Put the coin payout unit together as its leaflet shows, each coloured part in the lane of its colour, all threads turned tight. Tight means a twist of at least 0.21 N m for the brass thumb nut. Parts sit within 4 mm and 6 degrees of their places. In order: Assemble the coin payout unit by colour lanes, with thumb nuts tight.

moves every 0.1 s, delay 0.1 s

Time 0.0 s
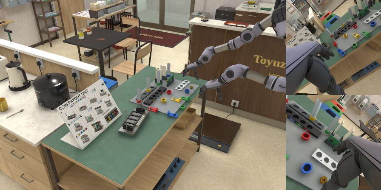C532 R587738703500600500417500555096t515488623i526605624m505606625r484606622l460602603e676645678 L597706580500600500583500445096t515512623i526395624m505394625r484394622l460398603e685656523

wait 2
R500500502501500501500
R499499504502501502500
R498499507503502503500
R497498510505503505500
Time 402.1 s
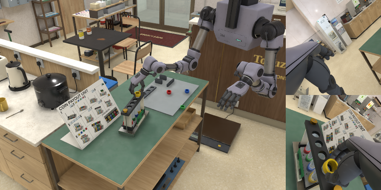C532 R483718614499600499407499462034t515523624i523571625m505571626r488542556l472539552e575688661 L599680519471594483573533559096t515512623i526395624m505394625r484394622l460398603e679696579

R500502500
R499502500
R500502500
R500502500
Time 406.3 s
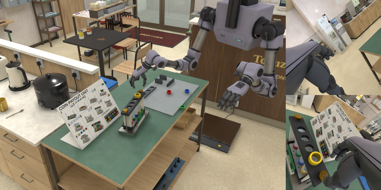C532 R485711626499600500403499478052t515513624i523580626m505581626r489540566l473538559e577690668 L599680519471594483573533559096t515512623i526395624m505394625r484394622l460398603e679696579

B477532455
B472540444
B468547435
B464552428
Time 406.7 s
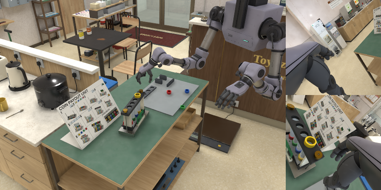C532 R498711642499600500401499490052t515513624i523580626m505581626r489540566l473538559e594690671 L598680521469594486580533550096t515512623i526395624m505394625r484394622l460398603e685696572

B462556421
B461558419
B462557421
B463555424
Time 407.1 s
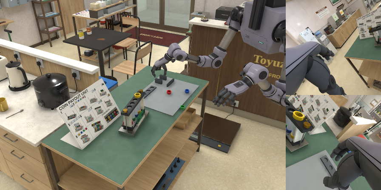C532 R526711665499600500401499512052t515513624i523580626m505581626r489540566l473538559e626690673 L598680525467594493589533531096t515512623i526395624m505394625r484394622l460398603e692696556

B465551429
B468547435
B473539445
B478531456
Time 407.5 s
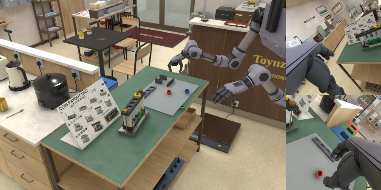C532 R553711679499600500405499530052t515513624i523580626m505581626r489540566l473538559e656690668 L598680529467594499593533514096t515512623i526395624m505394625r484394622l460398603e697696540

B484522467
B491512482
hold
hold
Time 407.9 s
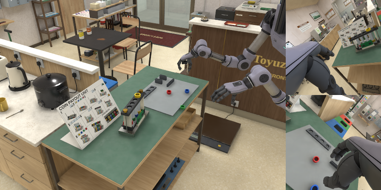C532 R572711686499600500409499541052t515513624i523580626m505581626r489540566l473538559e670690663 L598680531467594503594533503096t515512623i526395624m505394625r484394622l460398603e697696532

hold
hold
hold
R506511504500503500500
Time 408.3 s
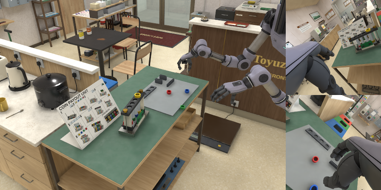C532 R571711686499600500409499541052t515513624i523580626m505581626r489540566l473538559e669690663 L597680531466594504594533503096t515512623i526395624m505394625r484394622l460398603e697696532

R512524509500506500500
R517539513500508499500
R518546515500508499500
R516551513500507500500
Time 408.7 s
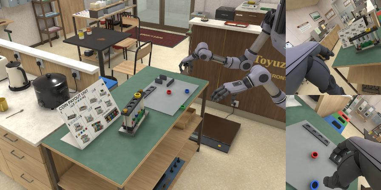C532 R575719689500600500412500548052t515513624i523580626m505581626r489540566l473538559e675692665 L597680531467594504594533503096t515512623i526395624m505394625r484394622l460398603e698696531

R513554510500506500500
R508548505500504500500
R503539503
R501527501
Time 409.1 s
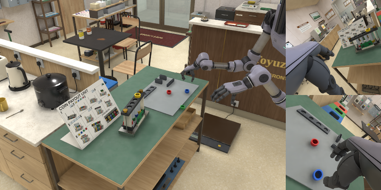C532 R581740693500600500416501555052t515513624i523580626m505581626r489540566l473538559e681694666 L597680531467594504594533503096t515512623i526395624m505394625r484394622l460398603e698696531

R501518500
R501509499500501500500
R500503500
hold
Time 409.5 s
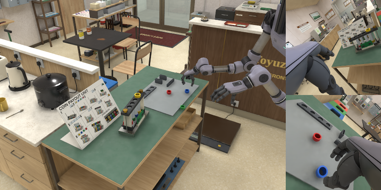C532 R581749694500600500417500555052t515513624i523580626m505581626r489540566l473538559e682694666 L597680531466594504594533503096t515512623i526395624m505394625r484394622l460398603e698696531

hold
hold
hold
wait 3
R499508500
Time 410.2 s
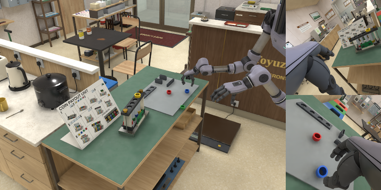C532 R581749694500600500417500556052t515513624i523580626m505581626r489540566l473538559e681694666 L597680531466594504594533503096t515512623i526395624m505394625r484394622l460398603e698696531

R499517500
R500524500500500501500
R500525500
R500524500
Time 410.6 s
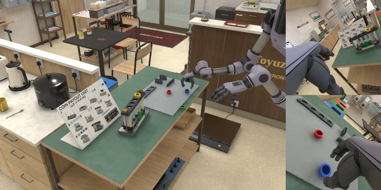C532 R581756694500600500417500556052t515513624i523580626m505581626r489540566l473538559e681694666 L597680531466594504594533503096t515512623i526395624m505394625r484394622l460398603e698696531

R499519500
R500513500
R500508500
R500503500
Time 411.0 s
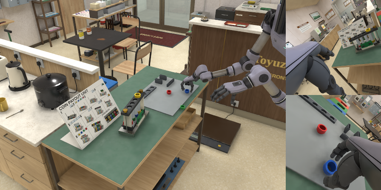C532 R581763694500600500417500556052t515513624i523580626m505581626r489540566l473538559e679693666 L597680531466594504594533503096t515512623i526395624m505394625r484394622l460398603e697696531

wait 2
Rt500502500i500498500m500498500
Rt500506500i499495500m500494500
Rt500509500i499491500m500491500
Rt500510500i499490500m500490500
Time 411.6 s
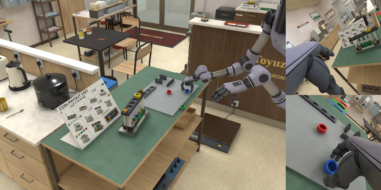C532 R581763694500600500417500556048t515515624i523578626m505578626r489540566l473538559e678693666 L597680531466594504594533503096t515512623i526395624m505394625r484394622l460398603e698696531

Rt500510500i499494500m500494500
Rt500503500i499494500m500494500
Rt500501499i500497499m500498499
Rt501506498i500494498m500496498r500500498l500500498
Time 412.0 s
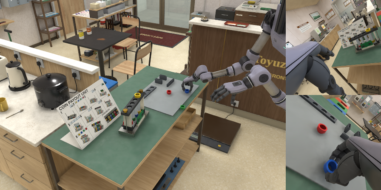C532 R581763694500600500417500556032t515523625i523570626m505569626r489540566l473538559e678693666 L597680531466594504594533503096t515512623i526395624m505394625r484394622l460398603e698696531

Rt502514497i500494498m500495498r500500497
Rr500500497l500500497
R500498500t501514497i499493498m500495498r500500497
R500488500m500494498r500500497l500500498
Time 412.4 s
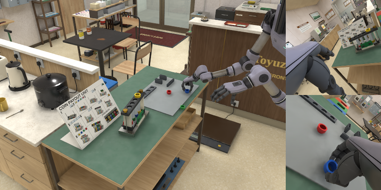C532 R581763694500600500417500556030t515523624i522569625m505568625r489540563l473538557e678693666 L597680531466594504594533503096t515512623i526395624m505394625r484394622l460398603e698696531

R499476500r500500497l500500498
R497463500r500501497l500500498
R495454501
R492448501500501500500r500501498l500501498
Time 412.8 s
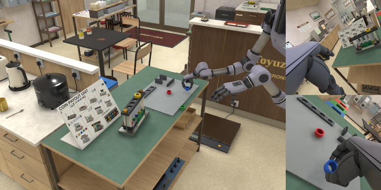C532 R580755694499600500417499556030t515524624i522569625m505568625r489541559l473538554e680694666 L597680531466594504594533503096t515512623i526395624m505394625r484394622l460398603e698696531

R488447502500503499500
R484448503500504499500r500501498l500501498
R480448504500504500500
R478452504500505500500
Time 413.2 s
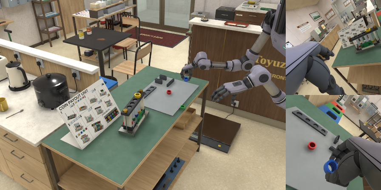C532 R577736694500600500418500558030t515524624i522569625m505568625r488542557l473539553e676693666 L598680531467594504594533503096t515512623i526395624m505394625r484394622l460398603e698696531

R474453505500505499500r500501499l500501499
R472456505500506499500
R471457506501506500500
R475464505501506500500
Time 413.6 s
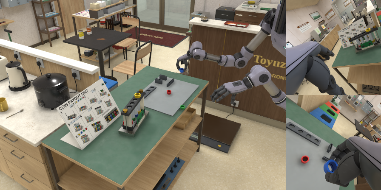C532 R566714696500600500423500564030t515524624i522569625m505568625r488543555l472540551e663686667 L597680531466594504594534503096t515512623i526395624m505394625r484394622l460398603e698696531

R479471503500505500500
R488483502
hold
hold
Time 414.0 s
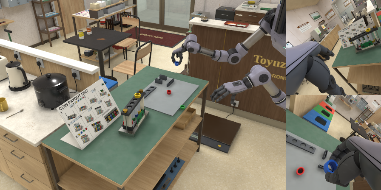C532 R557702698500600500428500569030t515524624i522569625m505568625r488543555l472540551e652679667 L597680531466594504594534503096t515512623i526395624m505394625r484394622l460398603e698696532

hold
R499500500 B501500501
B507501509
B519503523
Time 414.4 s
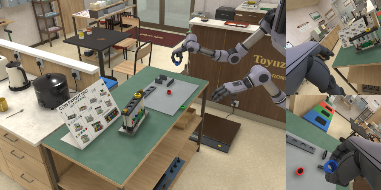C532 R557702698500600500428500569030t515524624i522569625m505568625r488543555l472540551e652679667 L597680531466594504594533503096t515512623i526395624m505394625r484394622l460398603e697696531

B533505539
B545508554
B553510565
B559512572
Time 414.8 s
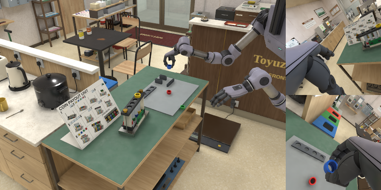C532 R542702684500600500423500563030t515524624i522569625m505568625r488543555l472540551e634679658 L594680521466594501594534510096t515512623i526395624m505394625r484394622l460398603e693696528

B561512574
B558512570
B552510563
B542508552
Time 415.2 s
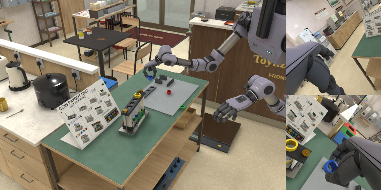C532 R505702641500600500411500546030t515524624i522569625m505568625r488543555l472540551e601679634 L590680493466594494590534529096t515512623i526395624m505394625r484394622l460398603e685696519

B531506538
B518504524
hold
hold
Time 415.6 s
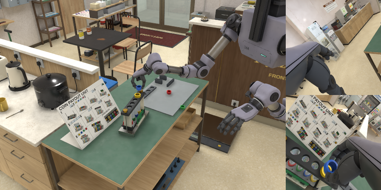C532 R485702608500600500406500534030t515524624i522569625m505568625r488543555l472540551e584679617 L590680472468594490585534541096t515512623i526395624m505394625r484394622l460398603e682696513

hold
hold
hold
hold
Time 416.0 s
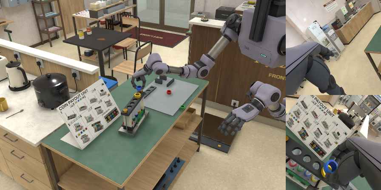C532 R486702607500600500406500533030t515524624i522569625m505568625r488543555l472540551e585679618 L591680472468594489585533541096t515512623i526395624m505394625r484394622l460398603e682696514

R490508495500502500500
R481516491500504499500
R481525490500504499500
R487529493500503500500
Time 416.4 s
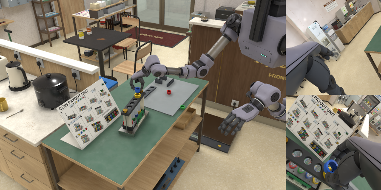C532 R483704606500600500406500535030t515524624i522569625m505568625r488543555l472540551e582677616 L591680472468594489585533541096t515512623i526395624m505394625r484394622l460398603e682696514

R495527497
R499517499
R500508500
hold
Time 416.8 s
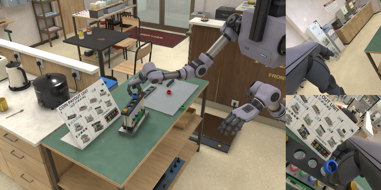C532 R478715604501600500407501538030t515524624i522569625m505568625r488543555l472540551e580675614 L591680472468594489585533541096t515512623i526395624m505394625r484394622l460398603e682696514

hold
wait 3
R501500500
hold
hold
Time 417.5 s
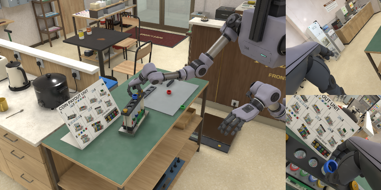C532 R479716604500600500407500538030t515524624i522569625m505568625r488543555l472540551e580675614 L591680472468594489585533541096t515512623i526395624m505394625r484394622l460398603e682696513

hold
hold
R499502501
R499504501
R498505500
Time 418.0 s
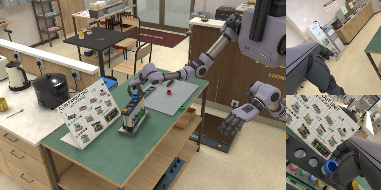C532 R479716604500600500407500538030t515524624i522569625m505568625r488543555l472540551e580675614 L591680472468594489585533541096t515512623i526395624m505394625r484394622l460398603e682696513

R499504500500501499500
R499504500
R500504500
R500503500
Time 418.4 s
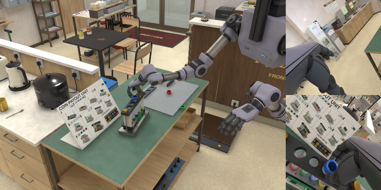C532 R478718604501600500408501539030t515524624i522569625m505568625r488543555l472540551e580674614 L591680472468594489585533541096t515512623i526395624m505394625r484394622l460398603e682696514

R500502500
R500502500
R500502500
R500503500
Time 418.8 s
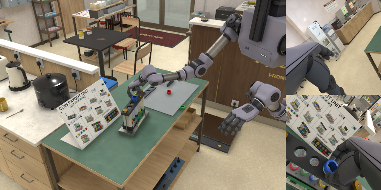C532 R478719604501600500408501539030t515524624i522569625m505568625r488543555l472540551e580674614 L591680472468594489585533541096t515512623i526395624m505394625r484394622l460398603e682696514

R500504500
R500504500
R500505500
hold
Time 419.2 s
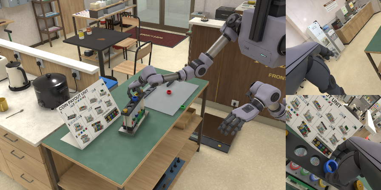C532 R478721604501600500408501539030t515524624i522569625m505568625r488543555l472540551e580674614 L591680472468594489585533541096t515512623i526395624m505394625r484394622l460398603e682696514

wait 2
Rt501507499i500497500m500497500
R501501500t500499500i500499500m500499500
Ri500501500m500501500
hold
Rt500499500i500501500m500501500
Ri500501500m500501500
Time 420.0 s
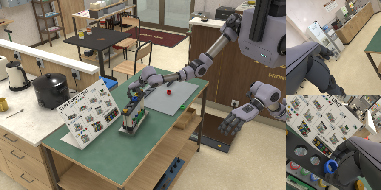C532 R478721604501600500408501539033t515521624i523570625m505569625r488543555l472540551e580674614 L591680472468594489585533541096t515512623i526395624m505394625r484394622l460398603e682696514

Rt500495500i500505500m500506500r500500501
Rt500493500i501508500m500510500r500498505l500499504
Ri501508500r500499505
Rt500497500r500499505l500499505
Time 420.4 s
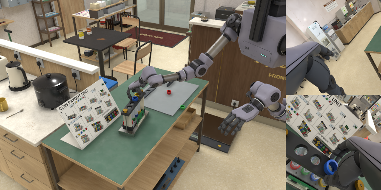C532 R478721604501600500408501539046t515516624i523576625m505577625r488542558l473539553e580674614 L591680472468594489585533541096t515512623i526395624m505394625r484394622l460398603e682696514

Rr500499505l500499504
Rr500499505l500499504
Rr500499504
hold
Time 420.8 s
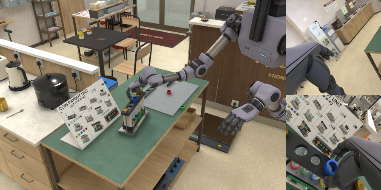C532 R478721604501600500408501539050t514514624i523579625m505579625r489541565l473538558e580674614 L591680472468594489585533541096t515512623i526395624m505394625r484394622l460398603e682696514

Rl500500501
hold
R500492500
R500480500
R506469503
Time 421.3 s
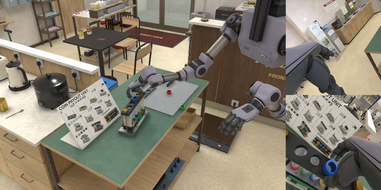C532 R478719604501600500408501539050t514514624i523579625m505579625r489540566l473538560e580674614 L591680472468594489585533541096t515512623i526395624m505394625r484394622l460398603e682696514

R517465508500501500500
R532476513500502500500
R543496517500503500500
R550512520500503499500
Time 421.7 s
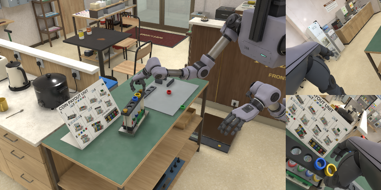C532 R487708608500600500408500540050t514514624i523579625m505579625r489540566l473538560e584679616 L591680472468594490585533541096t515512623i526395624m505394625r484394622l460398603e682696513

R552518522500503499500
R551518522500503500500
R551518521500503500500
R552518521500503499500
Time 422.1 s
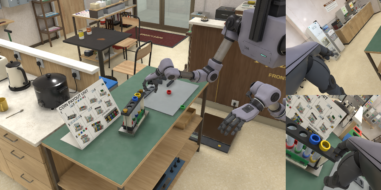C532 R508714616499600500410500544050t514514624i523579625m505579625r489540566l473538560e602691624 L591680472468594490585533541096t515512623i526395624m505394625r484394622l460398603e682696513

R551518521500504499500
R550518521500504499500
R552519522500503499500
R551518522500503500500
